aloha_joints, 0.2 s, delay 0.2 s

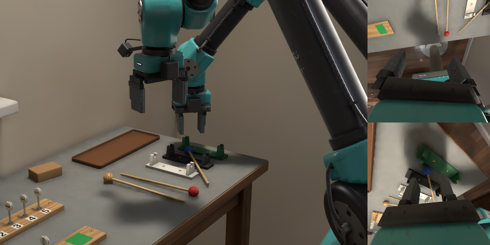R joints 5 39 107 -34 38 72, 614 -335 77, 0 0 -100, -76 -65 0, 45. L joints -36 35 107 -20 53 27, 529 -27 245, 0 0 -100, -41 -91 0, 94. Camera -96 1032 622, 45 -83 -33, -88 -47 1
[-0.633, 0.610, 1.860, -0.356, 0.916, 0.463, 1.00, 0.079, 0.679, 1.864, -0.588, 0.659, 1.259, 0.48]

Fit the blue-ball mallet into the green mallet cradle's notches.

[-0.633, 0.610, 1.860, -0.356, 0.916, 0.463, 1.00, 0.099, 0.732, 1.861, -0.634, 0.603, 1.301, 0.48]
